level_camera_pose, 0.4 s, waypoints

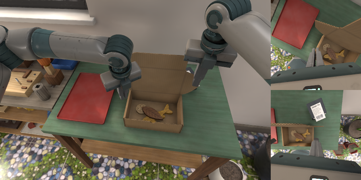R 205 424 383, 3 99 11, 96 1 -28, 0. L -66 512 395, -5 98 18, 90 -3 44, 5. Camera 665, -2 77 64, 100 3 0
R551606346503599511596501472000 L483628349495598518590497544005

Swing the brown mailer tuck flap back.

R534587358503598518598500482000 L466622357508599509599491513000
